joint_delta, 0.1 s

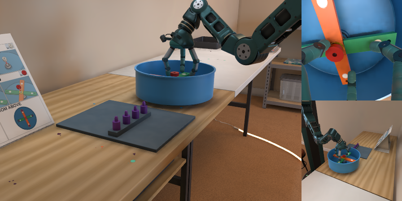R joints -25 37 89 39 -106 127, 492 268 98, 0 0 -100, 10 -100 0, 80, tips 0 -53 153, 40 23 153, -40 23 152. Torso joints 624. Base. Camera -633 684 370, 92 -24 -31, -25 -97 1

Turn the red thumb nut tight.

R506516467498512485496t500507500i500501500m500500500 B500500500
